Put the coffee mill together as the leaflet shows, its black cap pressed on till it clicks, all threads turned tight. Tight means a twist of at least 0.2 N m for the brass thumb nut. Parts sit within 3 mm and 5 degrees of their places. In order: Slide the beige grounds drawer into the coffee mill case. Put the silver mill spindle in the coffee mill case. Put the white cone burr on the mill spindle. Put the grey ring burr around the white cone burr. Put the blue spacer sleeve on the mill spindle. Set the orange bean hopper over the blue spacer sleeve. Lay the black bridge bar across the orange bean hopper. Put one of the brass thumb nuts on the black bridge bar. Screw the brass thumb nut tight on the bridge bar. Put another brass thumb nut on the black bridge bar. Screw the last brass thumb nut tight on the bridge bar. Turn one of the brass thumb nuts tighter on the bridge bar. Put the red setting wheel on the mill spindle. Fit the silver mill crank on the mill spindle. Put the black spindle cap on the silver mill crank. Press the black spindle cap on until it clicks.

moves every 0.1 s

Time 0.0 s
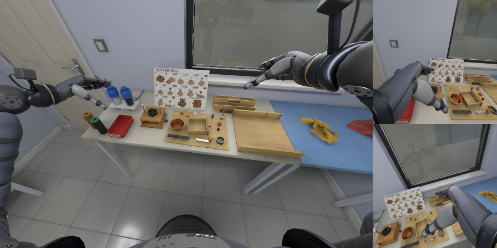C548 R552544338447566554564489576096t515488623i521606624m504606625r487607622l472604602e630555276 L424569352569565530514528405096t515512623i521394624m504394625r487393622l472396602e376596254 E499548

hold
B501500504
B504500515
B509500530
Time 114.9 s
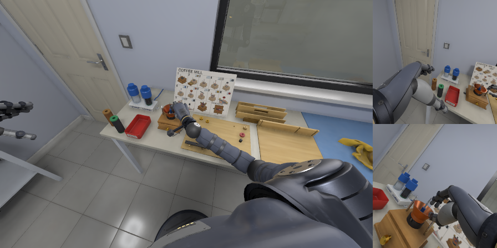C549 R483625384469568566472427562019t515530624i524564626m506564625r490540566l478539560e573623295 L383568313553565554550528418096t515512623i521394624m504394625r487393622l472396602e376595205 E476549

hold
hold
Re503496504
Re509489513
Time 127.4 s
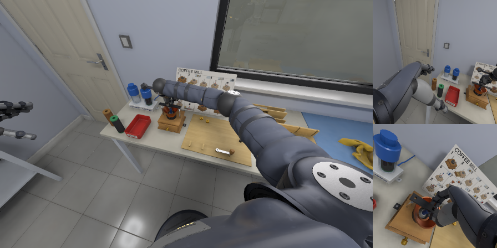C549 R475627400500600500527500596014t516531623i524560625m507560625r490543556l478542551e540573338 L383568313553565554550528418096t515512623i521394624m504394625r487393622l472396602e377595205 E476549

hold
hold
R499501499500499500500
R499501499500500500500
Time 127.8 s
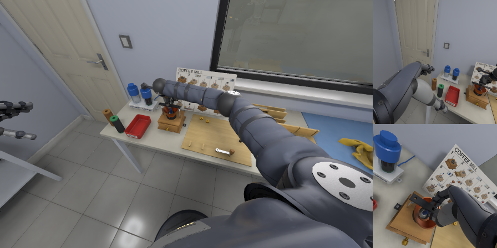C549 R475627400499600500527500596014t516531623i524560625m507560625r490543556l478542551e540574338 L383568313553565554550528418096t515512623i521394624m504394625r487393622l472396602e377595205 E476549

R500501499500502500500
R500501498500500500500
R501501498500498500500
R502501500
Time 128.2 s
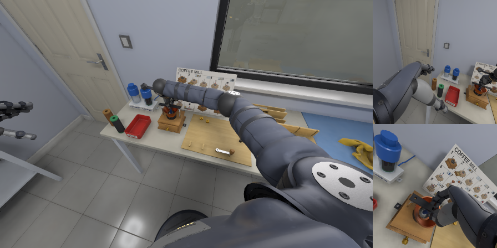C549 R475627399500600500527500596014t516531623i524560625m507560625r490543556l478542551e541574338 L383568313553565554550528418096t515512623i521394624m504394625r487393622l472396602e377595205 E476549

R502501501500501500500
R502501502
hold
R500501502500499500500
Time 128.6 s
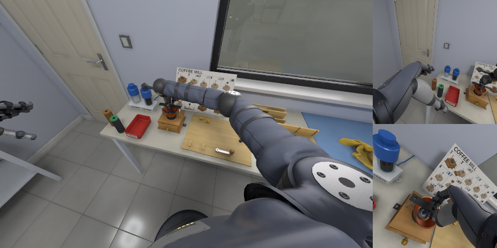C549 R476627400500600500528500596014t516531623i524560625m507560625r490543556l478542551e541574338 L383568313553565554550528418096t515512623i521394624m504394625r487393622l472396602e377595205 E476549

R499501502500498500500
R499502500
R500502499500501500500
hold
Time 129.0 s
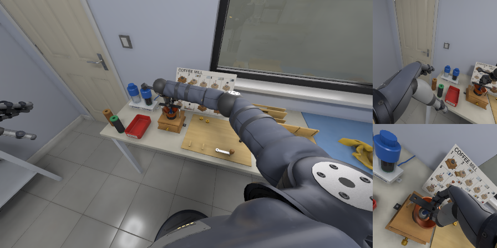C549 R475627400500600500527500596014t516531623i524560625m507560625r490543556l478542551e541574338 L383568313553565554550528418096t515512623i521394624m504394625r487393622l472396602e377595205 E476549

hold
R500502500
R500504500
R500506500
R500508500
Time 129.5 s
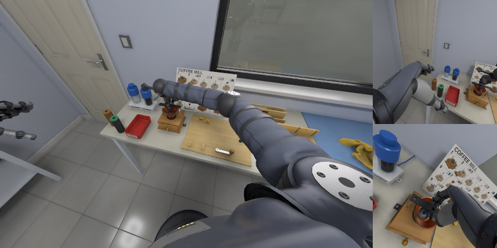C549 R475627400499600501527499596014t516531623i524560625m507560624r490543556l478542551e540574338 L383568313553565554550528418096t515512623i521394624m504394625r487393622l472396602e377595205 E476549

R500510500
R500511500
R500505501
R500504499
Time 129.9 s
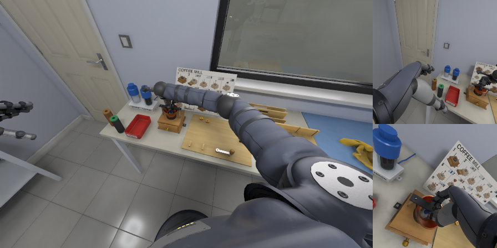C549 R475631400500600500528500596014t515531623i524560625m507561625r490543555l478542551e540576337 L383568313553565554550528418096t515512623i521394624m504394625r487393622l472396602e377595204 E476549

R499504499
hold
hold
hold
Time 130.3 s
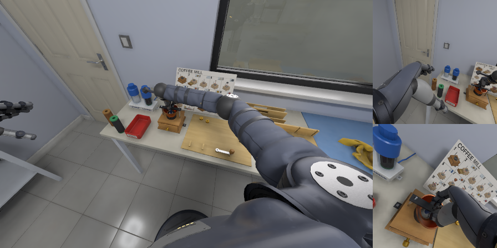C549 R475632400500600500528500596014t515531623i524560625m507561625r490543555l478542551e540576337 L383568313553565554550528418096t515512623i521394624m504394625r487393622l472396602e376595205 E476549

Rt502511497i499495499m500495498
Rt501500500i500500501m500499500
Rt500498500i500501500m500501500
R500500500t500497500i500502500m500502500
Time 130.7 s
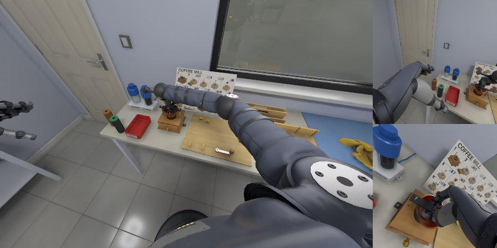C549 R475632400500600500528500596018t515529624i525562626m507562626r490543555l478542551e540576337 L383568313553565554550528418096t515512623i521394624m504394625r487393622l472396602e377595205 E476549

R500500500t500497499i500504499m500504499
Rt500494500i500508500m500508500r500499502l500499501
Rt500496501r500498506l501498505
Ri499505500r500499504l500499504
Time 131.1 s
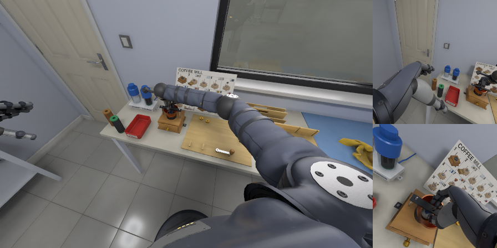C549 R475632400500600500527500596030t515524624i525569625m507569625r490542558l478541552e540576337 L383568313553565554550528418096t515512623i521394624m504394625r487393622l472396602e377595205 E476549

Rr500498504l501498504
Rr500499505l500499504
Rl501499504
Rr500500504
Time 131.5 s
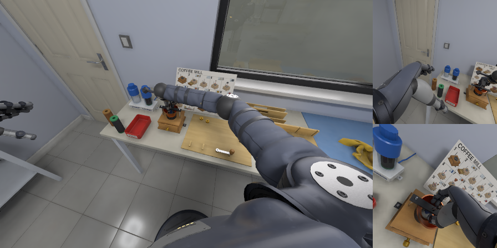C549 R475632400500600500527500596032t515523625i524570625m507570625r490540564l479539558e540576337 L383568313553565554550528418096t515512623i521394624m504394625r487393622l472396602e377595205 E476549

hold
Rl500500501
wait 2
R500486500
R500472500
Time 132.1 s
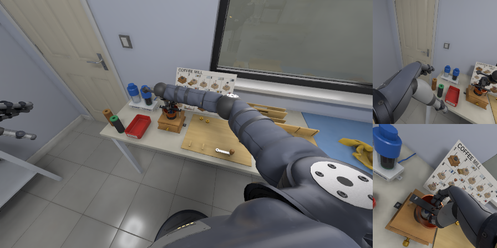C549 R475630400500600500528500596032t515523625i524570625m507570625r490540566l479539559e540576337 L383568313553565554550528418096t515512623i521394624m504394625r487393622l472396602e377595205 E476549

R500466500
R500468499e503483504
R501480500
hold
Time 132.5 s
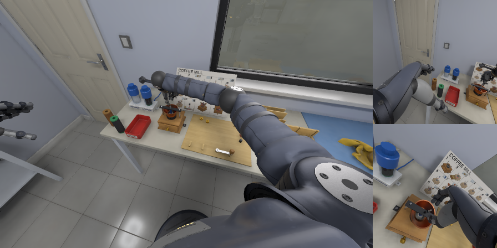C549 R475618400499600501527500596032t515523625i524570625m507570625r490540566l479539559e541570339 L383568313553565554550528418096t515512623i521394624m504394625r487393622l472396602e377595205 E476549

hold
hold
hold
Rt500496501i500505502m499496498
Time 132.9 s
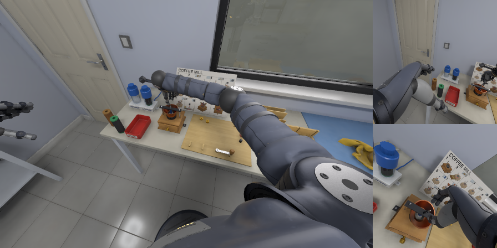C549 R475618400500600500528500596032t515523625i524570625m507570625r490540566l479539559e541570339 L383569313553565554550528418096t515512623i521394624m504394625r487393622l472396602e377595205 E476549

Rt500485502i498517503m498483486
Rt500473501i496527501m499476469
Rt500470498i492528497m500478456
Rt500478496i494519495
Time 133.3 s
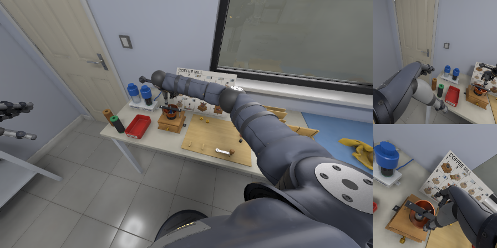C549 R475618400500600500527500596062t515495625i518600626m506544587r490540566l479539559e541570339 L383569313553565554550528418096t515512623i521394624m504394625r487393622l472396602e377595205 E476549

Ri495509497
Rm500499494
Ri499503499m501501496
hold
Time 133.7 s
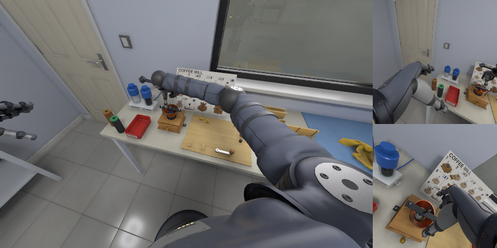C549 R475618400500600500527500596071t515488623i515605624m506543576r490540566l479539559e541570339 L383569313553565554550528418096t515512623i521394624m504394625r487393622l472396602e377595205 E476549

Rm500501498
R507500501500499500500t500512502i500494502
R526501503500496500500t500518502i500489502
R542504505500494500500i500488501
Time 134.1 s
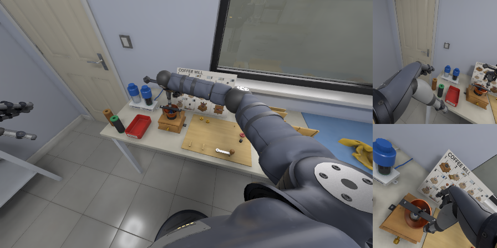C549 R483618401500600501524499597054t515501625i515597626m506544574r490540566l479539559e547570339 L383569313553565554550528418096t515512623i521394624m504394625r487393622l472396602e377595205 E476549

R547511505499493500500t500511500i500489500
R544518505499493501500t500511500i500490500
R540523505500492501500t500513500i500489500e541504493
R538526504500491500500t500506500i500489500
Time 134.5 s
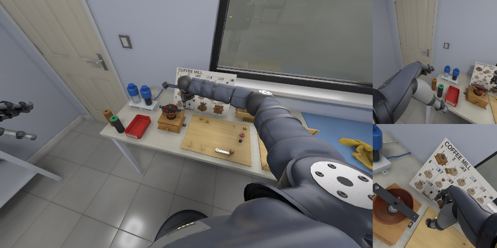C549 R501627403499600500512500599034t515515625i515583626m506544574r490540566l479539559e566572337 L383568313553565554550528418096t515512623i521394624m504394625r487393622l472396602e377595205 E476549

R538528504500491499500t500503500i500490500
R538529504500492500500t500502500i500495500
R537529504500492500500t500502500i500496500
R536529504500492500500t500503500
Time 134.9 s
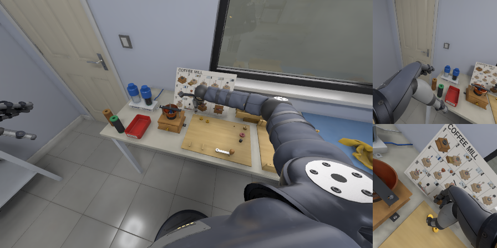C549 R518639405500600500499500600028t515517625i515576626m506543574r490540566l479539559e580576332 L383568313553565554550528418096t515512623i521394624m504394625r487393622l472396602e376595205 E476549

R535530504500493500500i500494499
R529527503500494500500i500499500
R517521502
R506515501
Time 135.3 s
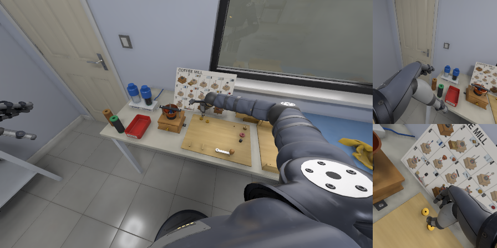C549 R528650406500600500492500600026t515518625i515575626m506543574r490540566l479539559e586578328 L383568313553565554550528418096t515512623i521394624m504394625r487393622l472396602e376595205 E476549

R500509500
R499504500
R500502500
hold
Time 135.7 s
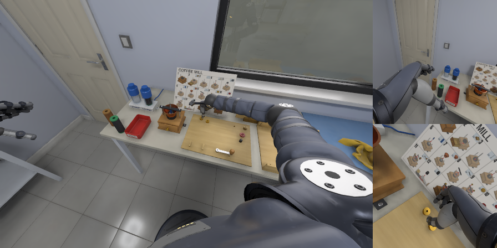C549 R528652406500600500493500600026t515518625i515575626m506543574r490540566l479539559e586580328 L383568313553565554550528418096t515512623i521394624m504394625r487393622l472396602e377595205 E476549

hold
hold
R500507500
R500515501e496503500
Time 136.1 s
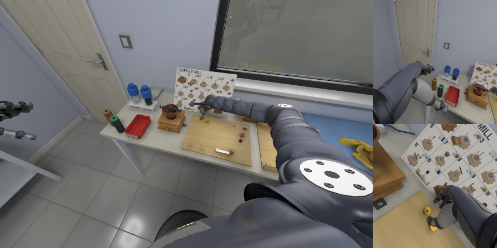C549 R528654406500600500493500600026t515518625i515575626m506543574r490540566l479539559e585580328 L383568313553565554550528418096t515512623i521394624m504394625r487393622l472396602e377595205 E476549

R500517501
R501514500t500503500i500497500
R501514499t500505499i500495499m500500499
R500512500t500503500i500497500m501500500
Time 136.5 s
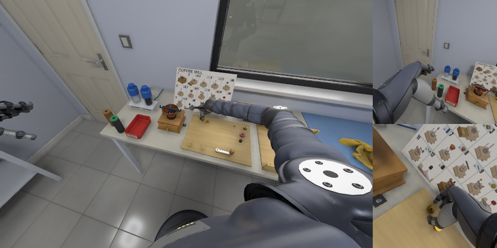C549 R528661406500600499493500600021t515521624i515572625m506543574r490540566l479539559e583583328 L383568313553565554550528418096t515512623i521394624m504394625r487393622l472396602e377595205 E476549

R499509500t500505499i500495499
R500506500t500499500i500501500m500500501
Rt500499500i500501500
hold
Rt500503500i499497500
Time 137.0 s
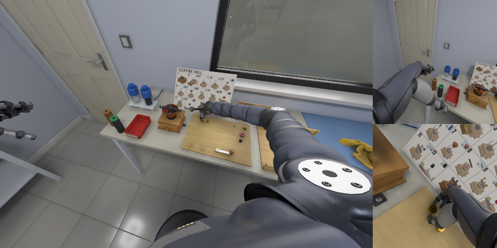C549 R528663406500600500493500600020t515522624i516571625m506543574r490540566l479539559e582584328 L383568313553565554550528418096t515512623i521394624m504394625r487393622l472396602e377595205 E476549

Rt500505500
Ri500496500
Rt500504500i500496500
Rt500504500i500495500
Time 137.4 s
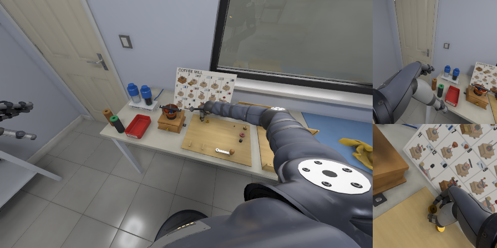C549 R528663406500600500493500600014t515527624i515568625m506543574r490540566l479539559e582584328 L383568313553565554550528418096t515512623i521394624m504394625r487393622l472396602e377595205 E476549

Rt500504500i500495500
R500501500t500504500i500495500
Rt500502499i501496499
Rt500506498i501492498m500500498r500500498l500501498
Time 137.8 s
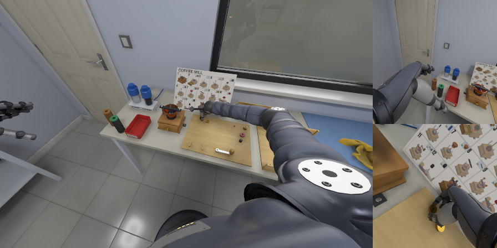C549 R528663407500600500493500600011t515529625i515566626m506543574r490540566l479539559e582584328 L383568313553565554550528418096t515512623i521394624m504394625r487393622l472396602e377595205 E476549

Rt501511497i502489497m500500497r500500497l501500497
Rm500500497l501501497
Rt501511497i502489497m500500497r500500497l501501497
Rm500500497r500500497
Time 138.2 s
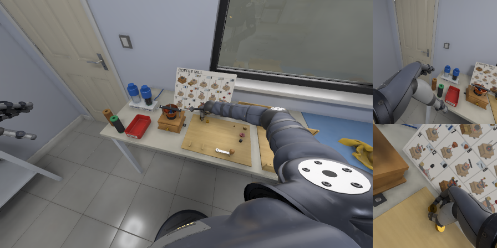C549 R528663407500600500493500600009t515530624i515565625m506543572r490540563l479539556e582584328 L383568313553565554550528418096t515512623i521394624m504394625r487393622l472396602e377595205 E476549

Rm500500497l500500498
Ri501488497m500500497r500500497l500500498
hold
Rm500500497r500501497l500501498
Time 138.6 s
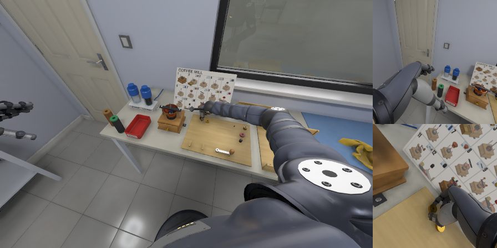C549 R528663407500600500493500600009t516530624i515565625m506543568r491540559l479540553e582584328 L383568313553565554550528418096t515512623i521394624m504394625r487393622l472396602e377595205 E476549

R500499500
R500490500m500500497l500501498
R498479499m500501497r499501499
R491469498
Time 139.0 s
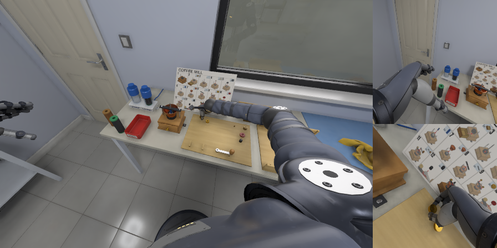C549 R528659406500600500493500600009t516530624i515565625m507544564r490541557l478541551e583582328 L383568313553565554550528418096t515512623i521394624m504394625r487393622l472396602e377595204 E476549

R483464495
R475461493m500501499r500501499e498486506
R471461492e493484509
R468461492
